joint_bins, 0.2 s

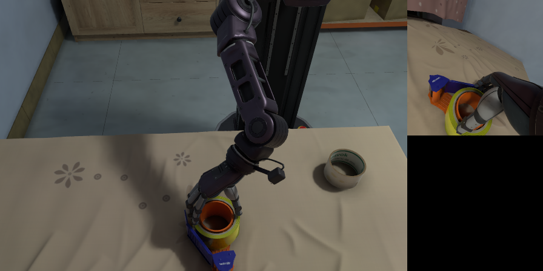R joints 85 18 -119 36 -113 65 -61, 696 -294 71, 29 1 -96, 17 -98 4, 78, tips 13 -6 105, 18 84 105, 3 84 105, -10 85 102, -23 82 89. Torso joints 632. Camera 1039 -330 696, -66 2 -75, 4 100 -1

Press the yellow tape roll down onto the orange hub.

125 126 128 124 128 126 127 245 128 128 128 128 128 128 128 128 128 128 128 128 128 128 128 128
